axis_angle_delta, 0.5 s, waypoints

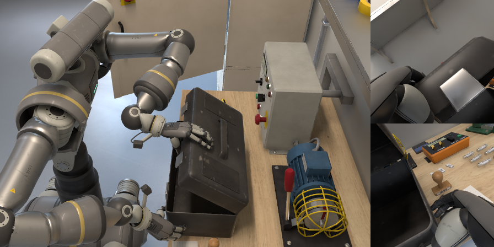R 424 -292 977, 32 74 -59, 74 -58 -34, 61, tips 12 1 105, 17 78 105, 3 71 105, -10 71 102, -23 73 91. L 479 -175 1139, 59 -16 -79, -79 9 -61, 81, tips 13 11 103, 17 -87 105, 3 -90 105, -11 -90 102, -23 -87 86. Camera 486 -999 1963, -3 75 -66, 100 5 0

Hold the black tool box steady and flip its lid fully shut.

right position: 0.0 0.0 0.0; gripper: 4.5; thumb: 0.1 0.4 0.0; index: 0.0 -0.3 0.0; middle: 0.0 0.1 0.0; ring: 0.0 0.0 0.0; little: 0.0 -0.1 0.0
left position: -3.4 -0.2 -6.2; rotation: 0.20 -0.96 -0.17 8.1; gripper: 7.6; thumb: 0.0 -0.1 0.0; index: 0.0 -0.2 0.0; ring: 0.0 0.0 0.0; little: 0.0 0.0 0.0
